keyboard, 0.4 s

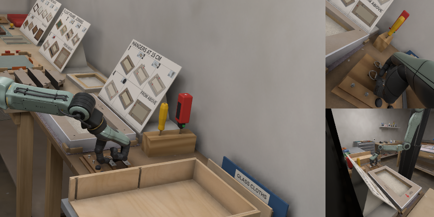R -81 773 1438, 2 100 1, 87 -2 50, 2, tips 22 40 129, 24 70 131, 8 52 83, -14 50 73. Camera 783, 4 36 93, 99 -12 0

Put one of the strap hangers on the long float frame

> r24 x2
